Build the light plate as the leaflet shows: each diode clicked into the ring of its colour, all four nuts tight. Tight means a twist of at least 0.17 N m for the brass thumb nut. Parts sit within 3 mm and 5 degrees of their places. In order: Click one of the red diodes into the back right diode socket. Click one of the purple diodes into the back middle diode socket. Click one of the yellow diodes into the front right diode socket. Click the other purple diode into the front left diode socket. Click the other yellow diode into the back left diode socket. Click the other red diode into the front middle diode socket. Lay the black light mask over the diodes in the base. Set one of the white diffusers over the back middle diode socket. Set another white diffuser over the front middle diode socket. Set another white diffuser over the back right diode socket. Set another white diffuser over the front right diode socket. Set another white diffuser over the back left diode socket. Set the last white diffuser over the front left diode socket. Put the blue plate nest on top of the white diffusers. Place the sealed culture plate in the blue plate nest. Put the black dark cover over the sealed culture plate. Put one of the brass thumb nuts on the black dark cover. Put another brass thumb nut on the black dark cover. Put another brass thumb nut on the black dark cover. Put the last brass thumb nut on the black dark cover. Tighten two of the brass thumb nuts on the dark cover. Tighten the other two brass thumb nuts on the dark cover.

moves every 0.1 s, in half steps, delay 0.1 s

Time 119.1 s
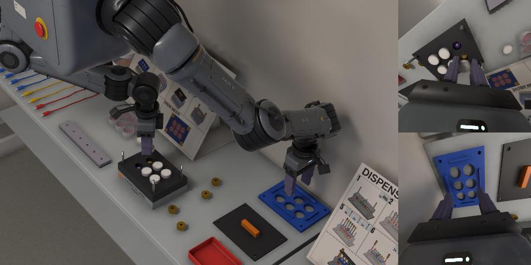C540 R584823585501600500424500435058e543723529 L477816612500600500500500600029e389745626

L500520500
L502534500
L502536502
L500530502
L500522500
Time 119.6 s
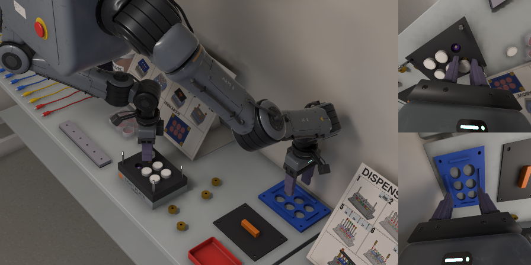C540 R584823585501600500424500435058e543723529 L477823612500600500500500600029e390745625

L500518500
L500516500
L500514500500500498500
hold
hold
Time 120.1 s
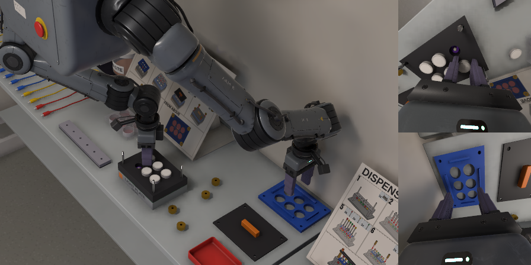C540 R584823585500600500424500435058e543723529 L477827612500600500500500600029e391745625

L500504500
L500502500500500500515
L500500500500500500506
hold
hold
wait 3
